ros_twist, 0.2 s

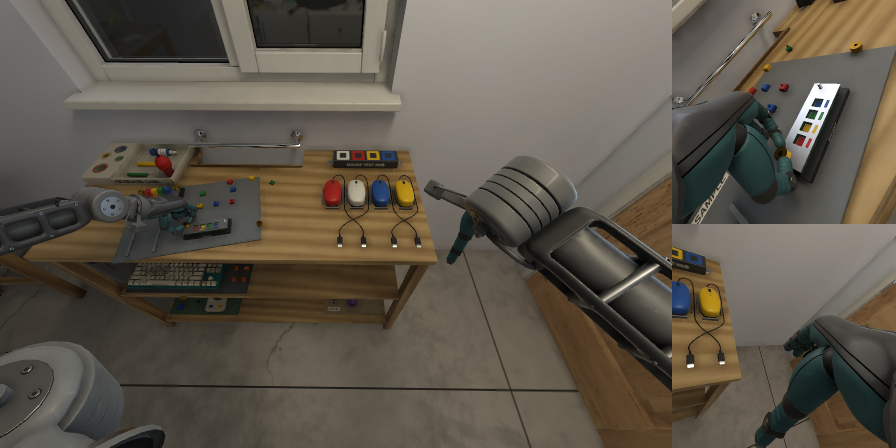R 578 39 236, 0 0 -100, 100 0 0, 96, tips 15 -12 123, 21 106 124, 4 106 125, -13 107 122. L 265 676 31, 1 1 -100, -97 -24 -1, 5, tips 17 -32 106, 19 -60 108, 6 -45 63, -10 -43 55. Camera 216 49 627, 46 40 -80, 66 -76 0

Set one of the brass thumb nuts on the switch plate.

right_twist: {linear: {x: 0.000, y: 0.000, z: 0.000}, angular: {x: 0.00, y: 0.00, z: 0.00}}
right_gripper: {position: 0.096}
right_thumb: {thumb_x: 0.000, thumb_y: 0.000, thumb_z: 0.000}
right_index: {index_x: 0.000, index_y: 0.000, index_z: 0.000}
right_middle: {middle_x: 0.000, middle_y: 0.000, middle_z: 0.000}
right_ring: {ring_x: 0.000, ring_y: 0.000, ring_z: 0.000}
left_twist: {linear: {x: 0.004, y: -0.002, z: 0.003}, angular: {x: 0.00, y: 0.00, z: -0.83}}
left_gripper: {position: 0.000}
left_thumb: {thumb_x: 0.000, thumb_y: 0.000, thumb_z: 0.000}
left_index: {index_x: 0.000, index_y: 0.000, index_z: 0.000}
left_middle: {middle_x: 0.000, middle_y: 0.000, middle_z: 0.000}
left_ring: {ring_x: 0.000, ring_y: 0.000, ring_z: 0.000}
